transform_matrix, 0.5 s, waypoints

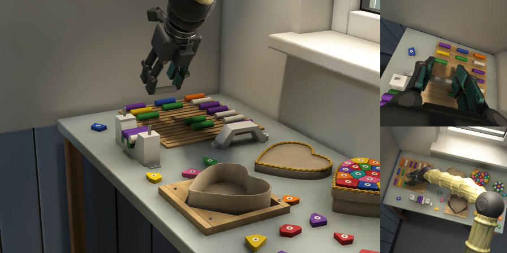R 843 -52 918, 24 53 -82, 92 -38 2, 50. Camera -123 -899 1295, 73 58 -35, 63 -78 1
matrix: 0.303 0.923 0.238 0.843 0.759 -0.385 0.526 -0.052 0.576 0.021 -0.817 0.918; gripper: 0.050

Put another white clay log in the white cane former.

matrix: 0.306 0.925 0.226 0.738 0.761 -0.381 0.526 -0.063 0.572 0.011 -0.820 0.902; gripper: 0.048
